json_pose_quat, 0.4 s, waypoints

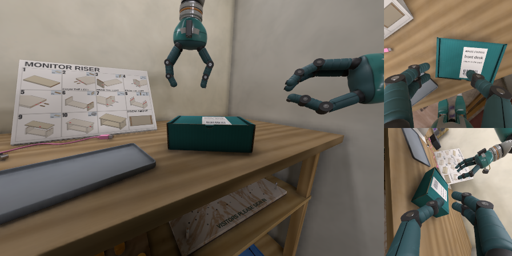R 465 -240 152, 47 87 -16, 45 -7 89, 13, tips 0 -16 145, 12 15 147, -12 15 146. L 582 -12 183, 5 5 -100, -11 -99 -5, 70, tips 0 45 146, 12 -43 147, -12 -43 147. Base. Head -3 13. Camera 188 -4 136, 97 -5 -23, -5 -100 0
{"right": {"position": [0.465, -0.240, 0.152], "rotation": [0.017, 0.343, 0.681, 0.647], "gripper": 0.013, "thumb": [0.000, -0.016, 0.145], "index": [0.012, 0.015, 0.147], "middle": [-0.012, 0.015, 0.146]}, "left": {"position": [0.582, -0.012, 0.183], "rotation": [0.025, -0.998, 0.054, -0.025], "gripper": 0.070, "thumb": [0.000, 0.045, 0.146], "index": [0.012, -0.043, 0.147], "middle": [-0.012, -0.043, 0.147]}, "base": [0.000, 0.000, 0.000], "head": [-0.047, 0.229]}

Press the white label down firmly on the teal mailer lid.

{"done": true}
